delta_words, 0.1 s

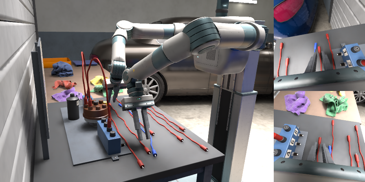R -145 423 1239, -21 84 50, 92 0 38, 22. L 37 422 789, 20 84 -51, -93 0 -36, 22. Base. Camera 471, 1 28 96, 100 -2 0

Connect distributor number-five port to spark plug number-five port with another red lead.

R left 6 down 8 away 15 tipaway 0 L left 2 down 12 near 6 cw 1 tipleft 1 B500500500
